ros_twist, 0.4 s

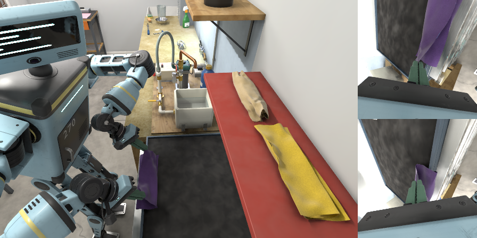R 427 -257 62, 58 33 -75, -65 -36 -66, 2. L 392 -41 63, 66 9 -75, -74 -11 -67, 1. Base. Camera 590 -599 746, -6 74 -67, 100 9 0

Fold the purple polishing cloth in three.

right_twist: {linear: {x: -0.033, y: -0.005, z: -0.026}, angular: {x: 0.05, y: -0.12, z: 0.09}}
right_gripper: {position: 0.000}
left_twist: {linear: {x: -0.032, y: -0.005, z: -0.025}, angular: {x: 0.02, y: -0.13, z: 0.00}}
left_gripper: {position: 0.000}
cmd_vel: {linear: {x: 0.000, y: 0.000}, angular: {z: 0.000}}
